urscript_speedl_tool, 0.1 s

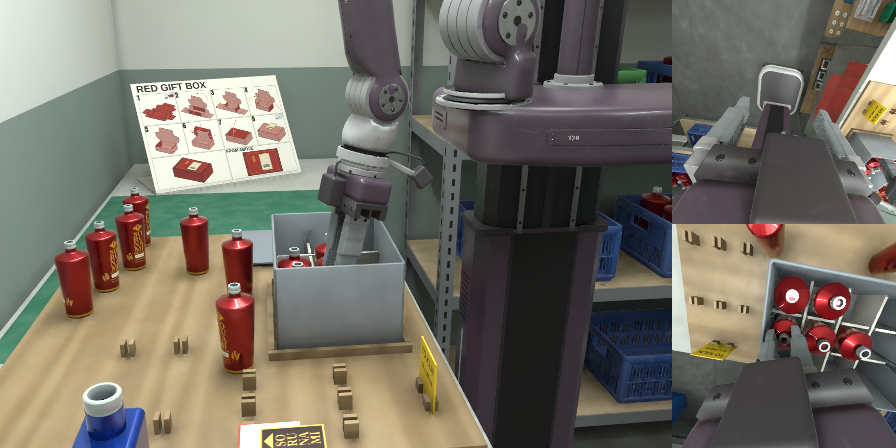R 4 324 779, -21 97 -11, -45 0 89, 22. L 438 206 614, 0 100 0, -99 0 -11, 94. Base. Camera 1277, 0 33 94, 100 0 0

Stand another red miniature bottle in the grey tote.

speedl(in_tool([0.079, 0.047, -0.081, -0.05, -0.01, 0.17]), a=5) # right
rq_move(196) # right
speedl(in_tool([0.000, 0.000, 0.000, 0.00, 0.00, 0.00]), a=5) # left
rq_move(0) # left
set_base([0.000, 0.000, 0.00])
